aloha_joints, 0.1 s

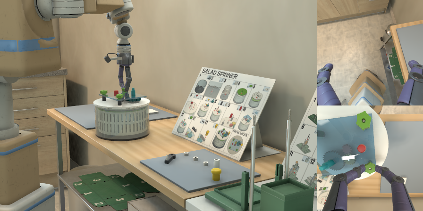R joints 92 9 -112 47 -75 16 81, 507 -228 180, 0 0 -100, 66 75 0, 18, tips 0 -18 146, 0 17 146. L joints 116 17 -125 116 -75 -9 -44, 419 273 251, 34 31 -89, 67 -74 0, 126, tips 0 95 133, 0 -94 134. Torso joints 633. Base. Camera -1196 -1069 500, 91 37 -21, 37 -93 -1
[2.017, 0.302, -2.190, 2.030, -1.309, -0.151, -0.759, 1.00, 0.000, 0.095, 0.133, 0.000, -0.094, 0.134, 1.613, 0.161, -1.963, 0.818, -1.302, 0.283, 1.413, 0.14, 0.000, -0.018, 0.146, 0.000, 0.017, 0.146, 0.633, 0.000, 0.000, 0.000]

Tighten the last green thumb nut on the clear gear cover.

[2.016, 0.301, -2.190, 2.030, -1.309, -0.152, -0.759, 1.00, 0.000, 0.095, 0.133, 0.000, -0.095, 0.133, 1.625, 0.157, -1.997, 0.828, -1.285, 0.311, 1.928, 0.02, 0.000, -0.002, 0.139, 0.000, -0.005, 0.137, 0.632, 0.000, 0.000, 0.000]
